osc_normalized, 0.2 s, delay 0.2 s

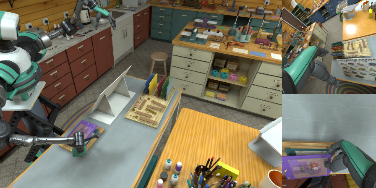R 342 -297 61, -41 79 -46, 13 -45 -88, 16, tips 15 31 124, 24 62 125, 7 63 125, -10 40 65, -22 39 60. L 509 225 585, 0 0 -100, -100 0 0, 96, tips 15 12 123, 21 -106 124, 4 -106 125, -13 -107 122, -28 -104 102. Base. Camera 649 -1000 977, 7 79 -61, 100 -7 1

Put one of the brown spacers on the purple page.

[0.047, -0.104, 0.083, 0.000, 0.000, 0.000, 0.54, 0.000, 0.000, 0.000, 0.000, 0.000, 0.000, 0.000, 0.000, 0.000, 0.000, 0.000, 0.000, 0.000, 0.000, 0.000, 0.000, 0.000, 0.000, 0.000, 0.000, 0.000, -1.00, 0.000, 0.000, 0.000, 0.000, 0.000, 0.000, 0.000, 0.000, 0.000, 0.000, 0.000, 0.000, 0.000, 0.000, 0.000, 0.000, 0.000, 0.000]
